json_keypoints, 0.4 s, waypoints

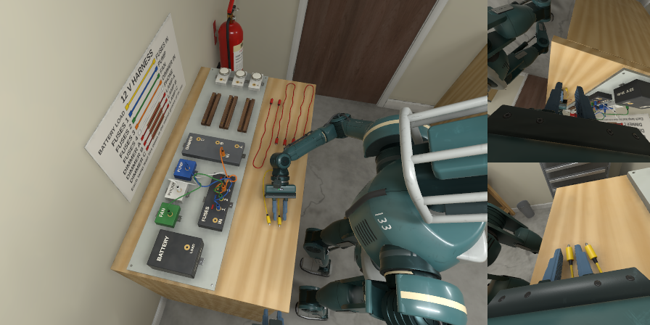R 328 -55 27, -17 81 -57, 98 20 -1, 24. L 314 280 148, 6 -62 -79, 100 8 1, 26. Base. Camera 388 347 1019, 10 -52 -85, -98 -21 1
{"right": {"points": [349.2, -151.5, 95.0, 306.7, -59.4, 27.2, 350.1, -50.4, 26.6]}, "left": {"points": [307.6, 353.5, 241.8, 337.0, 281.3, 147.7, 291.5, 277.7, 147.4]}, "base": [0.0, 0.0, 0.000]}

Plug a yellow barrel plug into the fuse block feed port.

{"right": {"points": [349.2, -152.1, 80.2, 306.7, -60.0, 12.4, 350.1, -51.1, 11.8]}, "base": [0.0, -0.3, 0.000]}
